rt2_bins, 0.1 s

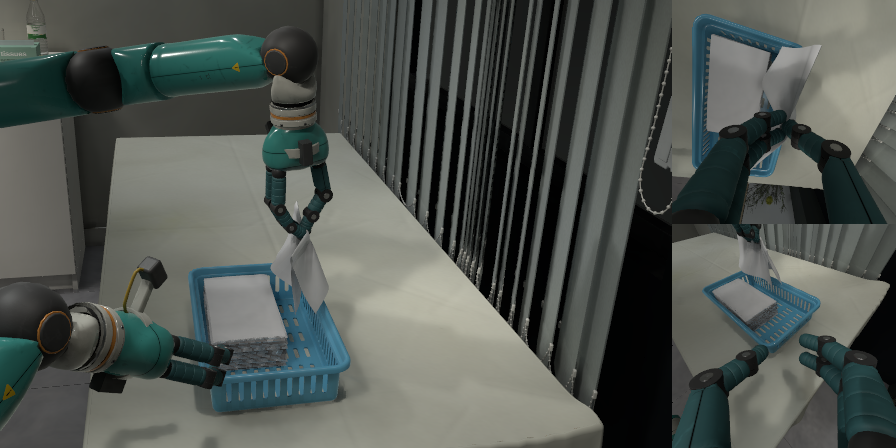R 518 -172 877, 59 60 -54, 71 -71 0, 33, tips 0 -26 145, 12 24 146, -12 24 146. L 678 76 918, 10 6 -99, 97 20 11, 0, tips 0 6 147, 12 -5 148, -12 -5 148. Camera 485 -872 1315, 23 90 -38, 97 -23 4

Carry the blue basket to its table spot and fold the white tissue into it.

0 128 128 128 128 128 128 187 128 128 128 128 128 128 128 128 128 128 126 123 128 127 130 255 128 128 128 128 128 128 128 128 128
